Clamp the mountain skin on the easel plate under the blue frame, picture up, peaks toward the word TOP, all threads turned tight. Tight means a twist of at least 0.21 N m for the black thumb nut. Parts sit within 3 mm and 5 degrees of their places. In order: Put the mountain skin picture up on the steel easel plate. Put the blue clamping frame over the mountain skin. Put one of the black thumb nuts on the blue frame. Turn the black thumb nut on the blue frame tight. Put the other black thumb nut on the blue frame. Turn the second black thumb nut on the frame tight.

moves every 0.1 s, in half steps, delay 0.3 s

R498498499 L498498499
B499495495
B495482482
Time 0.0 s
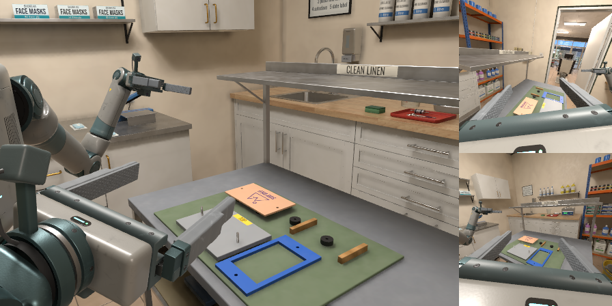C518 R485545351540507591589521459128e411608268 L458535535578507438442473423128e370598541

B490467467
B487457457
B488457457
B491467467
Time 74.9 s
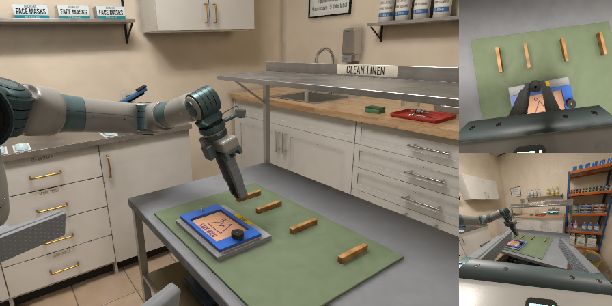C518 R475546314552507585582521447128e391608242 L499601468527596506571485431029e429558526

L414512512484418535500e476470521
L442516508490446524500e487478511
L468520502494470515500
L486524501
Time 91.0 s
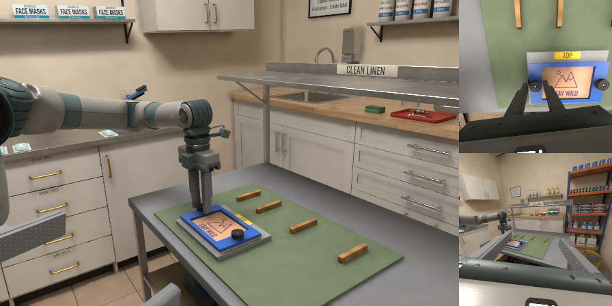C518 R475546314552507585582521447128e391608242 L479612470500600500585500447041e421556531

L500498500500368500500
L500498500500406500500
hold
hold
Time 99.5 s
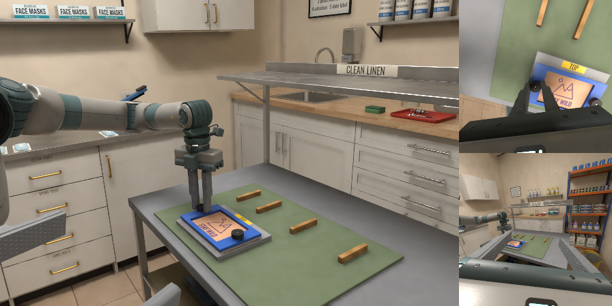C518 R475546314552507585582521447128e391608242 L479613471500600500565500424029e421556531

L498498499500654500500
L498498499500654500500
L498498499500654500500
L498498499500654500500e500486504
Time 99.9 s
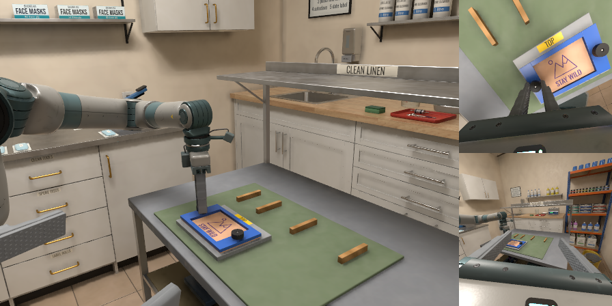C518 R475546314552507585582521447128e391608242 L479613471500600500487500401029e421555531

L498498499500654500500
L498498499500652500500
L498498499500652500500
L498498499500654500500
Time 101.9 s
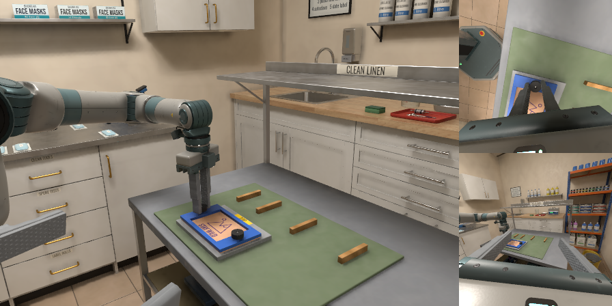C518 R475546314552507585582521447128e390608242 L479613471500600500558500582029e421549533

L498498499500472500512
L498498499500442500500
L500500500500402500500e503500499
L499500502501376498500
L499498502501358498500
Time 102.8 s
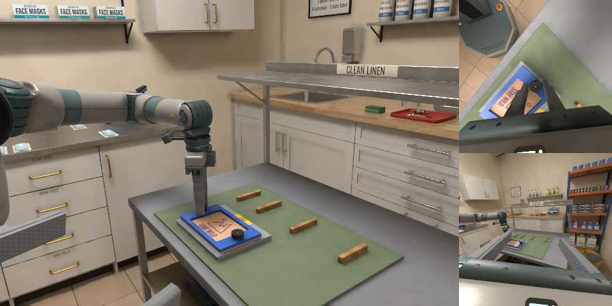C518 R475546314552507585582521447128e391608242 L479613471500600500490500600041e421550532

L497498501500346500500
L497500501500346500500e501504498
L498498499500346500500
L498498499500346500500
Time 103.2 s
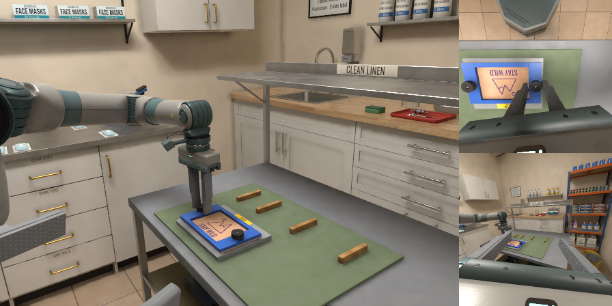C518 R475546314552507585582521447128e391608242 L479613470500600500420500560041e421552532

L498498499501346498500
L498498499501348498500
L498498499501348498500
L498498499498346499500
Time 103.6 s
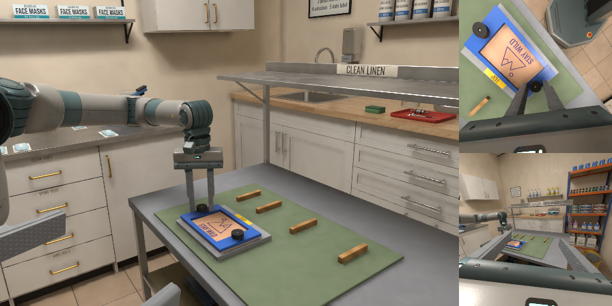C518 R475546314552507585582521447128e391608242 L479613471500600500404500470041e421552532

L497500501498350499500
L497500501498364499500e498504499
L497498501500388500500
L498498499500426500500
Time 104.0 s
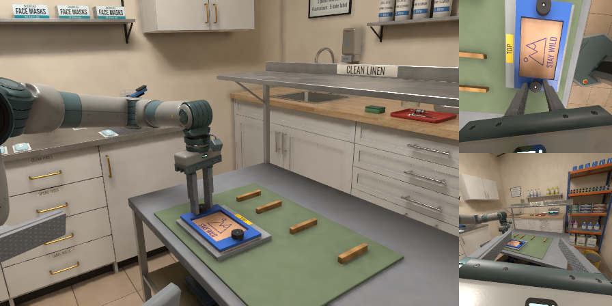C518 R475546314552507585582521447128e391608242 L479613470500600500448500414041e421554532

L498498499500460500500
hold
hold
hold
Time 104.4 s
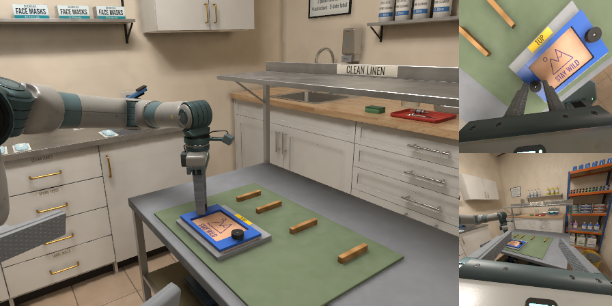C518 R475546314552507585582521447128e390608242 L479613470500600500504500400041e421555532

hold
L498498499500534500460
L498498499500572500500
L500498500500610500500
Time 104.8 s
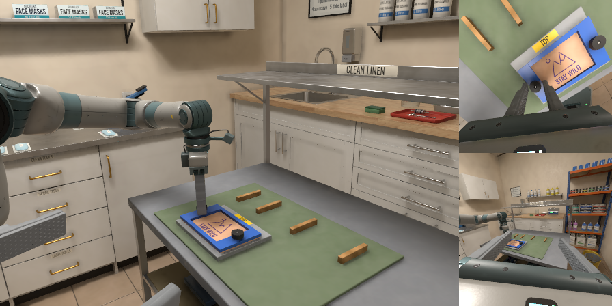C518 R475546314552507585582521447128e390608242 L479613470500600500508500400041e421555532

L498498499500634500500
L498498499500646500500
L498498499500652500500
L498498499501652498500e504486500
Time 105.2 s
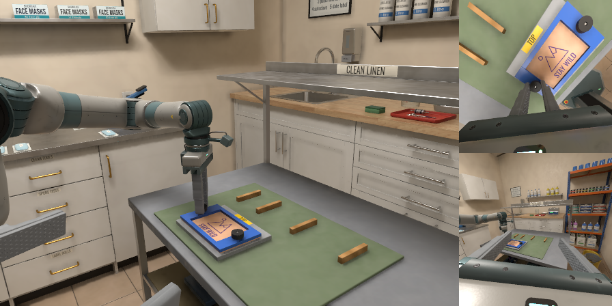C518 R475546314552507585582521447128e391608242 L479613471500600500452500412029e421554532

L498498499501654498500
L498498499501654498500
L498498499500652500500
L498498499500642500500
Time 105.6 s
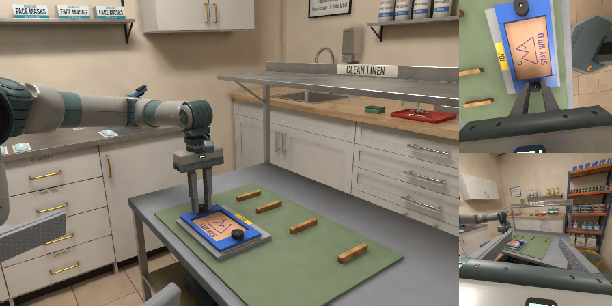C518 R475546314552507585582521447128e391608242 L479613471500600500403500476029e421552532

L498498499500628500500
L498498499500608500500
L498498499500592500500
L498498499500580500500
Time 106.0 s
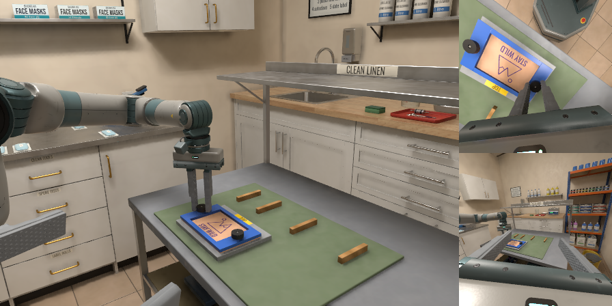C518 R475546314552507585582521447128e391608242 L479613471500600500413500549029e421551532

L498498499500574500500
L498498499500572500500
L498498499500572500500
L500498500500572500500
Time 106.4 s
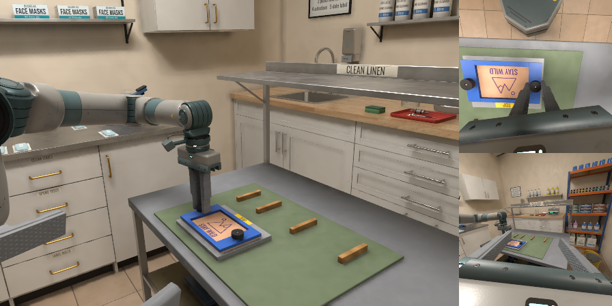C518 R475546314552507585582521447128e391608242 L479613471500600500439500579029e421551532

L500498500500572500500e501490503
L500498500500560500500
L498498499500546500500
L498498499500534500500
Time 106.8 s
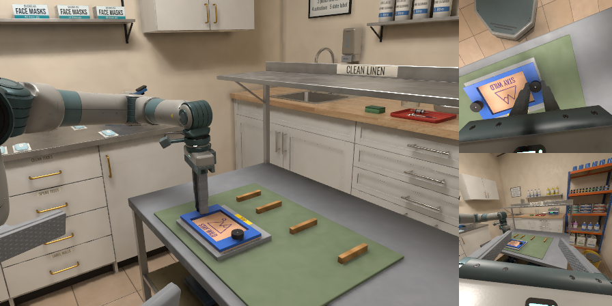C518 R475545314552507585582521447128e391608242 L479613471500600500477500597029e421551532

L498498499500488500500
L498498499500480500500
hold
hold
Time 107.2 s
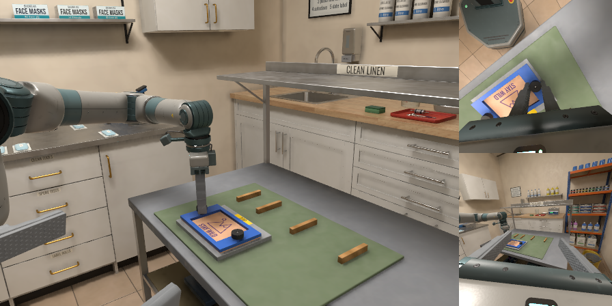C518 R475546314552507585582521447128e391608242 L479613471500600500489500599029e422550532

hold
L497498501500496500518
hold
hold
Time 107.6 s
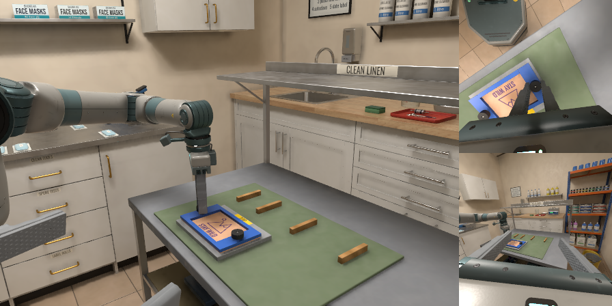C518 R475546314552507585582521447128e391608242 L479613471500600500483500598029e422550532

hold
L498496499500500500540
L498490499500500500540
L498472499501498498514
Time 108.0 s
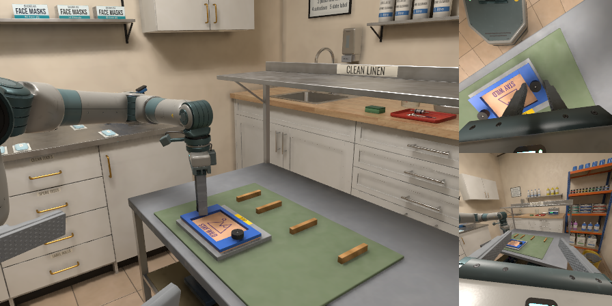C518 R475546314552507585582521447128e391608242 L479613471500600500481500598061e421550532

L500446500501498494500
L502416501504494486500
L505392503507488476500
L507378504510484467500
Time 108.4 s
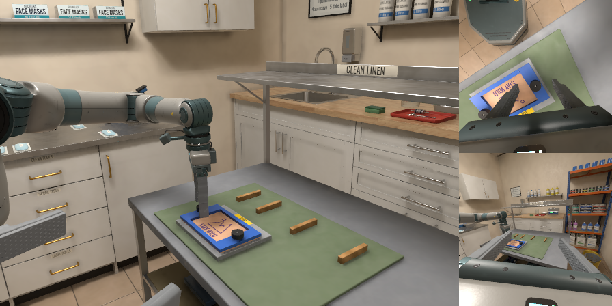C518 R475546314552507585582521447128e391608242 L479610471500600500481500598090e422549532

L509376505512480460500
L507390504510482464500
L505416503506486474500
L503446502503492483500
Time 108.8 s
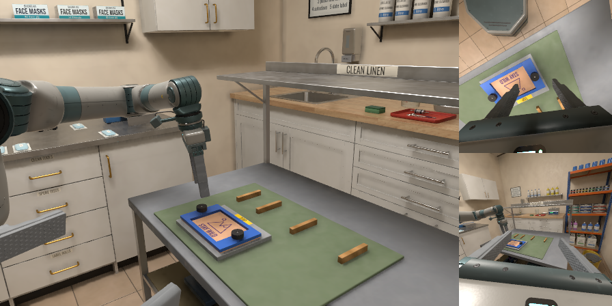C518 R475546314552507585582521447128e391608242 L481590471518598507472499596090e420542534

L502472501
hold
L498496499500500500500
hold
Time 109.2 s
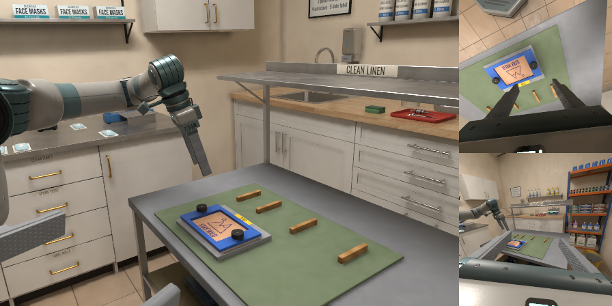C518 R475546314552507585582521447128e391608242 L482581472527596510468500595090e420539535

hold
hold
hold
hold
hold
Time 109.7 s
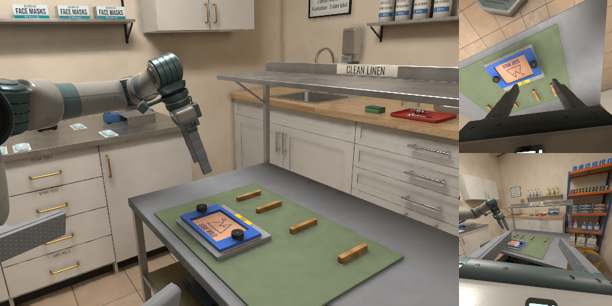C518 R475546314552507585582521447128e391608242 L482581471527596510468500595090e420539534

hold
hold
hold
hold
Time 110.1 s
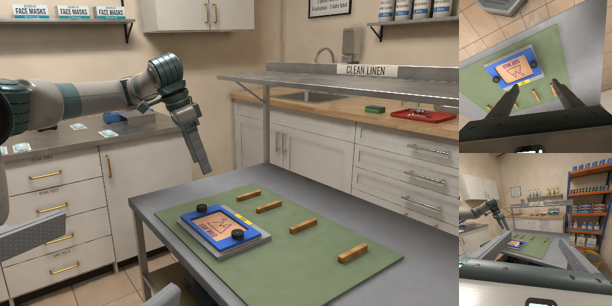C518 R475546314552507585582521447128e391608242 L482581471527596510468500595090e420539534

hold
hold
hold
hold
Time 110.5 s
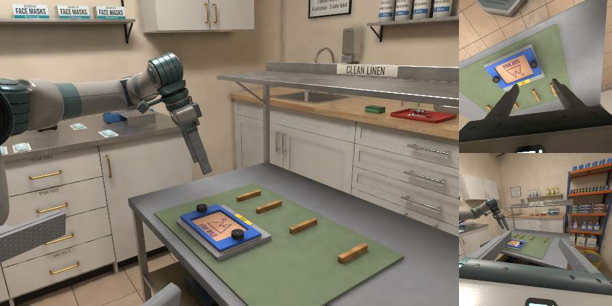C518 R475546314552507585582521447128e391608242 L482581471527596510468500595090e420539534

done
